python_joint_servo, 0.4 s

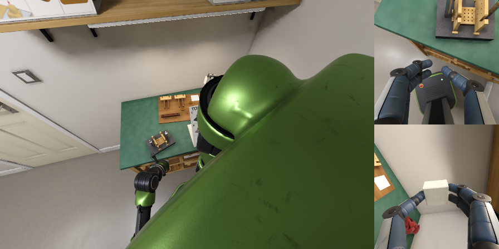R joints 71 -2 140 25 -98 -9, 333 -633 1193, 71 -70 -10, -6 -20 98, 41, tips 0 -29 145, 12 29 147, -12 28 147. L joints -55 -12 121 19 -68 113, 322 -118 930, 44 -13 -89, -36 -93 -5, 18, tips 0 18 145, 12 -17 146, -12 -17 147. Torso joints 690. Base. Head -54 57. Camera 73 -58 1682, 32 -43 -84, -81 -59 0
right.servo_j([1.248, -0.030, 2.442, 0.437, -1.717, -0.152])
right.gripper.move(0.041)
right.move_thumb(0.000, -0.029, 0.145)
right.move_index(0.012, 0.029, 0.147)
right.move_middle(-0.012, 0.028, 0.147)
left.servo_j([-0.967, -0.209, 2.108, 0.338, -1.191, 1.970])
left.gripper.move(0.018)
left.move_thumb(0.000, 0.018, 0.145)
left.move_index(0.012, -0.017, 0.146)
left.move_middle(-0.012, -0.017, 0.147)
torso.move(0.690)
base.move(0.000, 0.000, 0.000)
head.move(-0.936, 1.003)

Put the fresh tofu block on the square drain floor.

right.servo_j([1.284, -0.073, 2.455, 0.505, -1.750, -0.870])
right.gripper.move(0.026)
right.move_thumb(0.000, -0.025, 0.145)
right.move_index(0.012, 0.026, 0.146)
right.move_middle(-0.012, 0.024, 0.146)
left.move_middle(-0.012, -0.018, 0.147)
